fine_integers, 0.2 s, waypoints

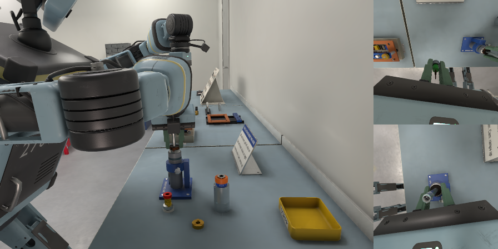R 423 100 144, -8 44 -89, 98 18 0, 26. L 426 325 275, -1 0 -100, -18 -98 0, 16. Base. Camera 543 -631 386, -11 96 -25, 99 10 -4
42342,10041,14441,-17688,-21141,-4173,2637,42568,32470,27505,31257,-2855,-85,1646,0,0,0

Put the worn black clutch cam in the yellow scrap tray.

42346,10041,15453,-17694,-21144,-4161,25,42568,32467,27514,31257,-2855,-84,0,-3,-13,0
